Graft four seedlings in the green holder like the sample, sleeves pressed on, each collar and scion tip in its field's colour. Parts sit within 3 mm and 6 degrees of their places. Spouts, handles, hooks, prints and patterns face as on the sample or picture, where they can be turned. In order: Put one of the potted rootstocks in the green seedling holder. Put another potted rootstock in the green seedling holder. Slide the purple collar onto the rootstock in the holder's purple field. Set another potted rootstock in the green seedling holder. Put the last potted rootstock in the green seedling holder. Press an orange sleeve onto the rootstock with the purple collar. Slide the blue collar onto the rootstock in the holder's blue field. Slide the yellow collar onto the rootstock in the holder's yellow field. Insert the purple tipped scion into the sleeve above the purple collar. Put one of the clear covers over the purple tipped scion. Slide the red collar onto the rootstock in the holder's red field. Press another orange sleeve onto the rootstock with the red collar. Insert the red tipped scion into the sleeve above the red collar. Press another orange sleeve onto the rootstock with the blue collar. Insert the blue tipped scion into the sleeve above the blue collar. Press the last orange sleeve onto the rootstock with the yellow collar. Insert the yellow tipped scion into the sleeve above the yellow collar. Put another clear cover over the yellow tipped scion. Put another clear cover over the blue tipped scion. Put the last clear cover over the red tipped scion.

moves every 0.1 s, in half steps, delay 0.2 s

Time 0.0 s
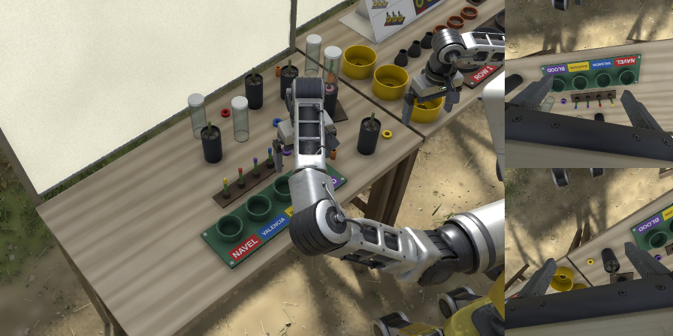C551 R602750492500600500407500464110e674708492 L523745452500600500407500464110e525703381

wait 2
L500500502502500500500
L501498506506502503500
L502496511508504503500
L503494517512506504500
L503494521515508507500e503496492
L504492525517510509500e506494491
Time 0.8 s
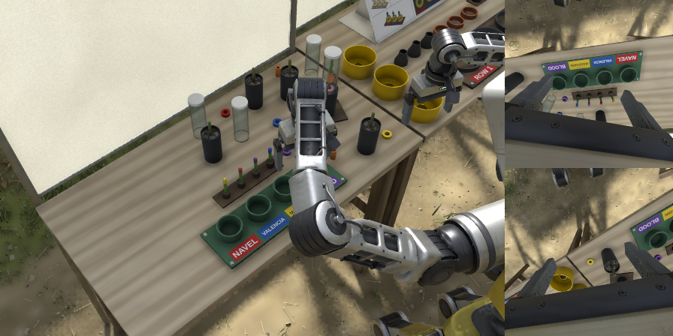C551 R602750492500600500407500464110e674708492 L524744453498600504406500466110e525703380

L508488528521512509500e506496489
L509484532524514512500e504500487
L510480536526516512500e505500485
L514474539530518513500e505498485
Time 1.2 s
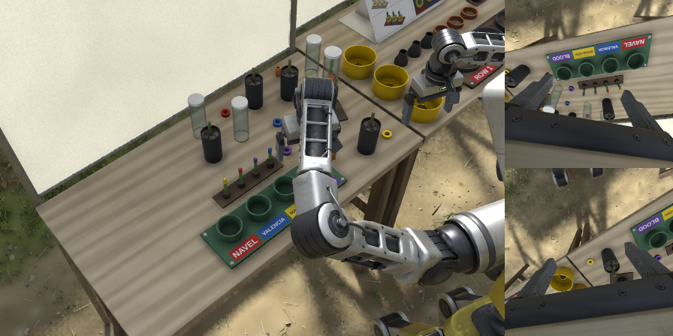C551 R602751492500600500407500464110e674708492 L525742460492597521403497475110e526702378

L520468542534520516500e505498483
L525462543536524518500e505500481
L529456543537526520500e507500481
L538450543539528521500e507500479
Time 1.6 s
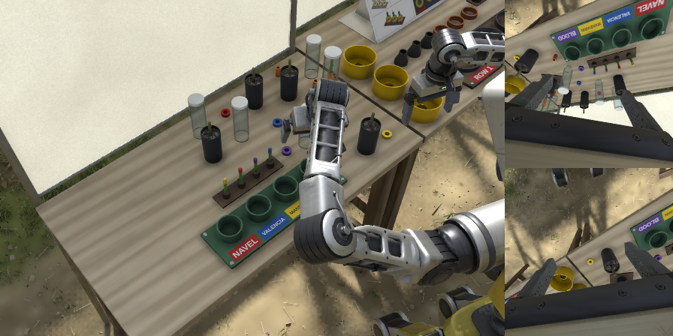C551 R602750492500600500407500464110e673708492 L528736468486590542401491486110e527702374

L546442540543530521500e506502477
L555436537545534524500e506502475
L564430531546536526500e506504473
L571424524548538528500e506506473
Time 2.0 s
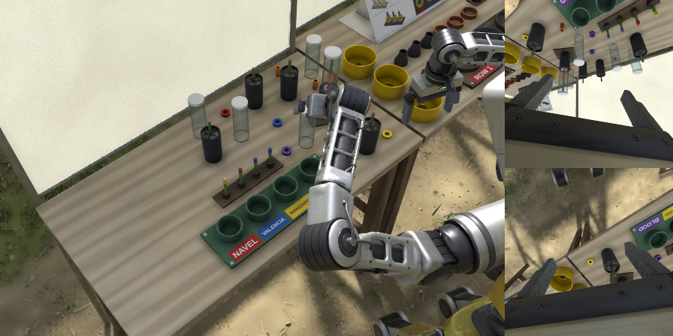C551 R602750492500600500407500464110e673708492 L537725477485570569403477503110e529702369

L575416514552540531500e505512470
L564406504557538534500e499520467
L539394494563532535500e491532468
L504390487563524535500e482544473
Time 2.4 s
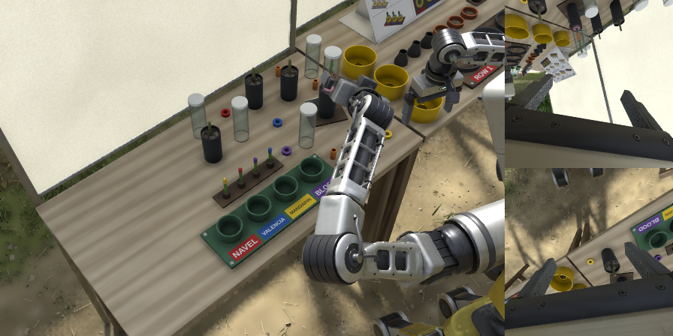C551 R602751492500600500407500464110e673708492 L552708481496538593414452516110e530704363

L471398481560514532500e475552480
L451410478554506529500e472556485
L445422475550502528500e473556494
L448434471548500530500e472560497
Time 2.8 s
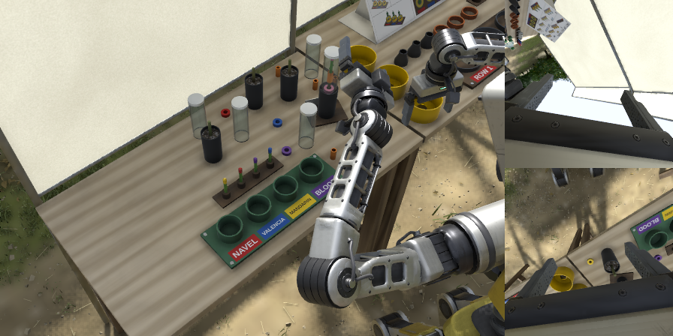C551 R602750492500600500407500464110e674708492 L551685478507494600431428500110e526714358

L453446468545498534500e471562501
L460460469541498535500e472562508
L470474471538500539500
L484488473536504540500
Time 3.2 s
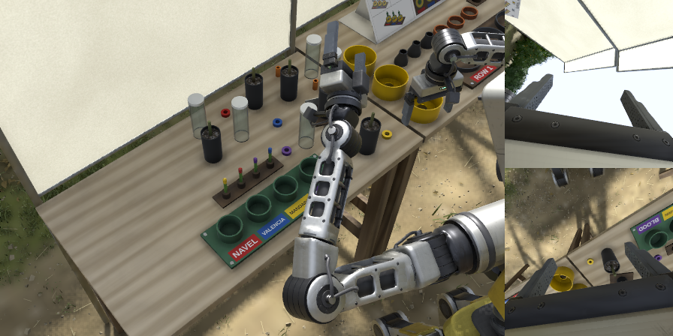C551 R602750492500600500407500464110e674708492 L541672472513463592450418474110e520727358

L498496473534510540500e476564524
L516504476529514535500e477558529
L530512481523518532500e481544529
L541514482519522532500e485536532
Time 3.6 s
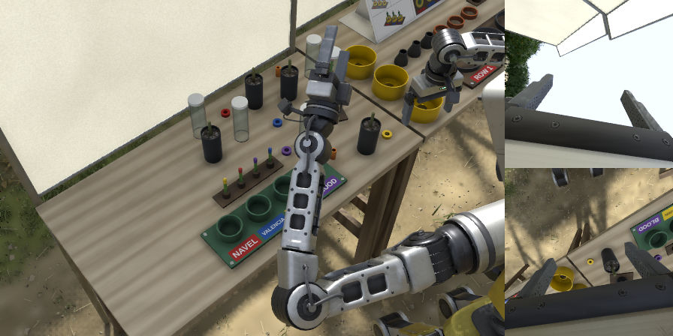C551 R602750492500600500407500464110e674708492 L539670466530447579473416454110e515740363

L549520488517524531500e486530536
Re500500500 L556526493515524533500e488522539
L561532496512524536500e491514541
Re500502500 L574540494511528542500e488506547
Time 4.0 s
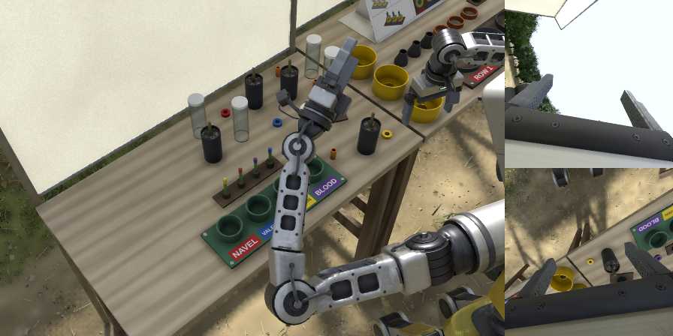C551 R602750492500600500407500464110e674708492 L548674463554446564484418445110e512746370

L575548500509528544500e492500547
Re500498500 L571550499507524546500e492492547
Re500498498 L569556499504524547500e495484546
L567562501502524547500e497480542
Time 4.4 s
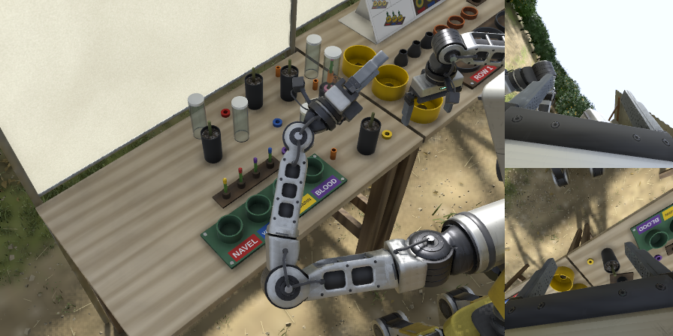C551 R602750492500600500407500464110e674707492 L563682462579463548498419441110e510746380

L562566502502522549500e499474542
L555568501500520553500e501466541
L543570499497518554500e504458535
L533572499497518554500e506456527
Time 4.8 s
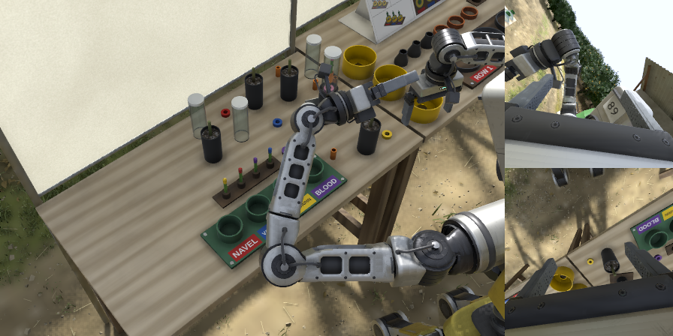C551 R602751492500600500407500464110e674708491 L577696462594494532517423438110e510741389

L522572500495516554500e508456526
L510568500495512554500e511454522
L498564500493508554500e512454516
L488558498494506552500e514452512
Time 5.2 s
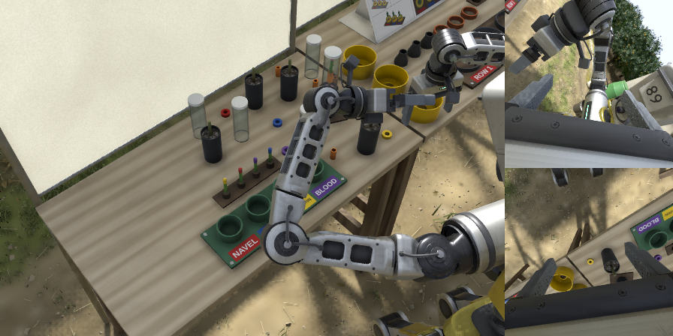C551 R602750492500600500407500464110e674708491 L583711462592533520538433437110e511731395

L480554497492504551500e517450509
L470546495492502549500e517452505
L462538496490500547500e518454501
L459532493490498547500e518456499
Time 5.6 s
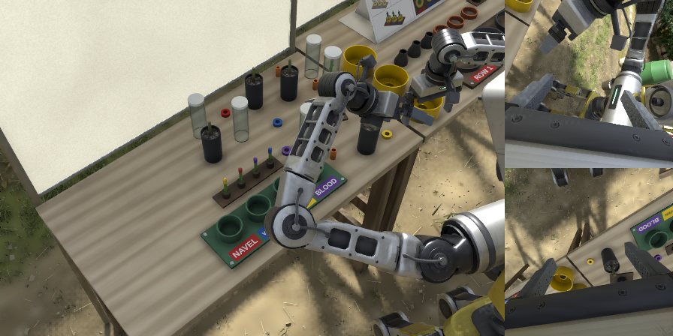C551 R602750492500600500407500464110e674707491 L580724462573567514559448438110e515721396

L455524493491496545500e519460497
L453516490491494541500e519462493
L451510488492492537500e520464491
L454504486490492535500e520466489
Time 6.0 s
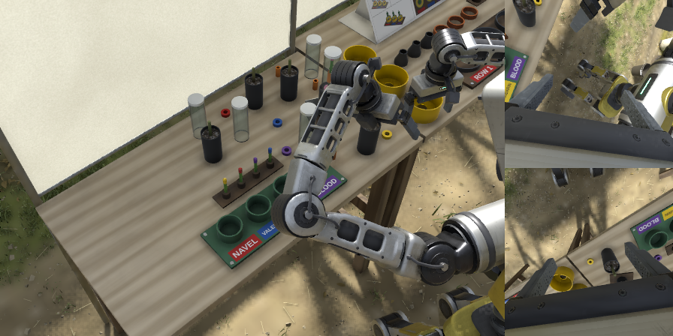C551 R602750492500600500407500464110e674708491 L571730460547588509575466442110e519712396

L456500487491492533500e520470491
L458498487493492529500e518472489
L460494485494492525500e514476488
L464492484494492521500e514480490
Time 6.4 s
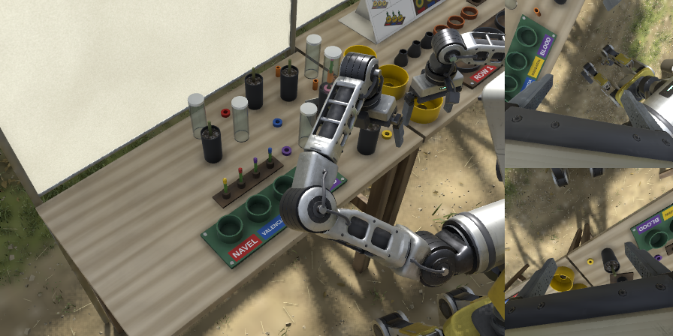C551 R602750492500600500407500464110e674708491 L561731457523597505584483449110e523706393

L470492487495492519500e513482492
L476492488495492517500e511484492
L480494489496494513500e509488493
L483496491496496510500e507492495
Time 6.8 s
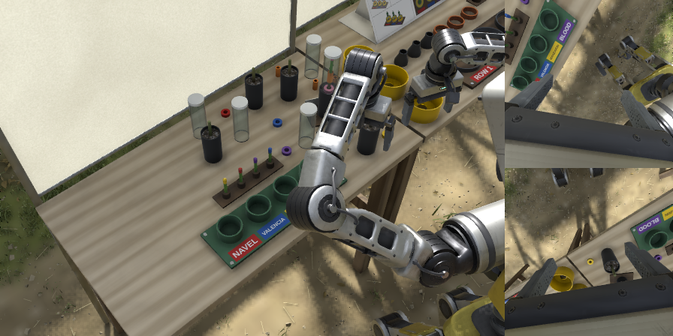C551 R602750492500600500407500464110e674707491 L553729454507600502589495455110e525702391

L489496494497496506500
L494496497499498504500
hold
L500500500
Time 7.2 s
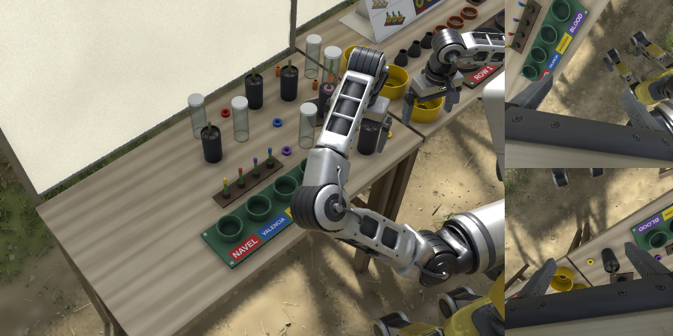C551 R602750492500600500407500464110e674708491 L550728453501600500591499458110e526701390

hold
hold
B500500502
B500500509
B501500519
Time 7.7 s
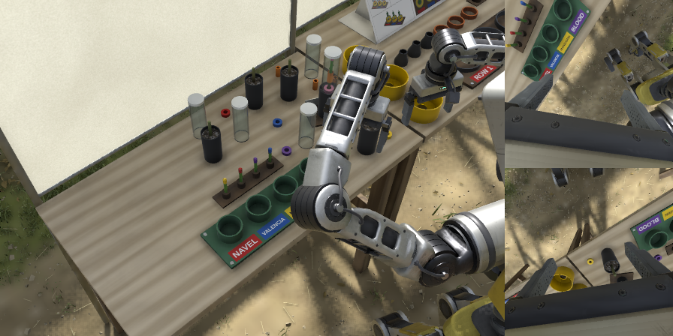C551 R602750492500600500407500464110e673707491 L550728452500600500591500458110e526701390

B502500530
R498500500 L498500500 B502500539
L498500498 B502500548
B502500556
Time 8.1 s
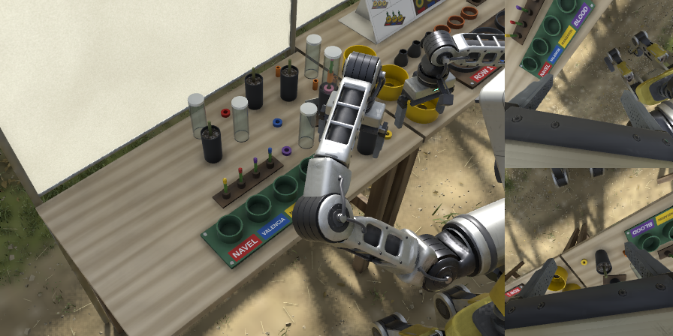C551 R594750489500600500410500457110e665707494 L546728446500600500594500465110e527701381

B503500563
R498500500 B503500569
B503500574
B503501577
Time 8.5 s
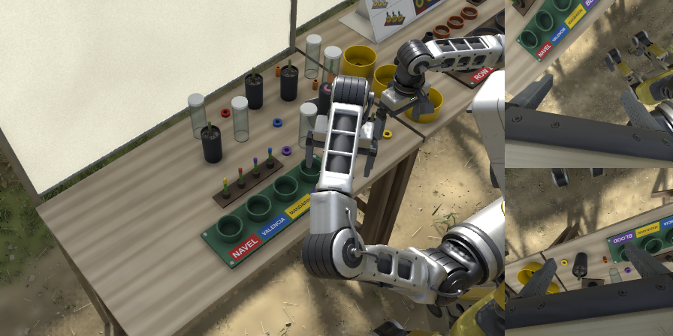C551 R576750479500600500421500439110e647707498 L537728425500600500599500486110e532701361

R500500498 L500500498 B504501580
B504500581
B503500581
B503500579
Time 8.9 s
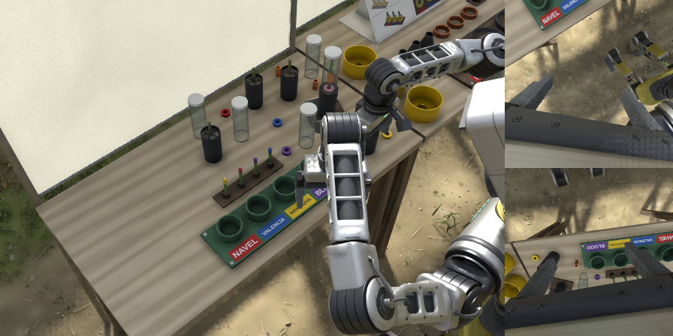C551 R559750464500600500436500423110e622708498 L533728404500600500600500507110e543701338

B503500577
B503500573
B503500567
B503500560
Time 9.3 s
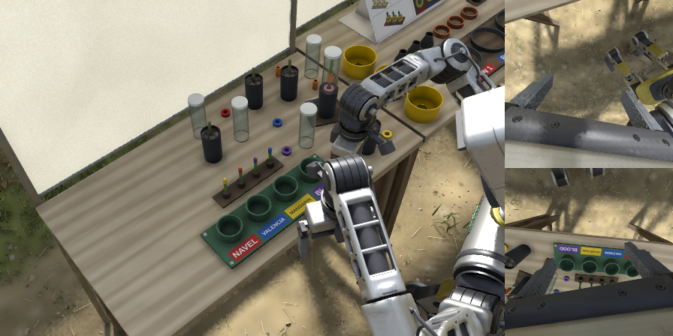C551 R546750445500600500455500411110e599708493 L535728381500600500595500530110e559701318

B503500553
R500500502 L500500502 B502500545
B501500537
B501501527
